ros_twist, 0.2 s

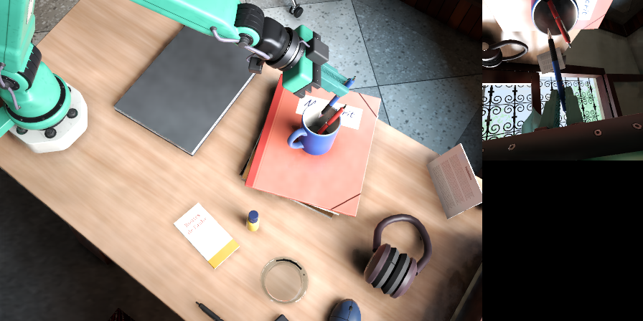R 539 309 971, 68 39 -61, -54 84 -6, 10. Camera 696 -205 1724, -25 35 -90, 80 60 1

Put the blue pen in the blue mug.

twist: {linear: {x: -0.008, y: 0.021, z: -0.023}, angular: {x: 0.30, y: 0.09, z: -0.17}}
gripper: {position: 0.000}
